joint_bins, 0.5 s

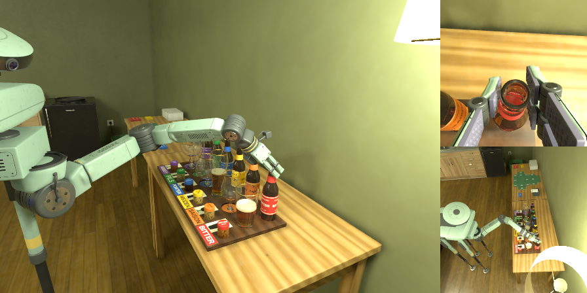R joints -45 102 79 85 112 71 -56, 954 25 218, 70 7 -71, 16 -98 7, 28. Torso joints 594. Base. Camera 504 -740 602, 28 90 -33, 96 -29 2

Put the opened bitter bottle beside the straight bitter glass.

128 128 128 128 128 128 128 107 128 128 128 128
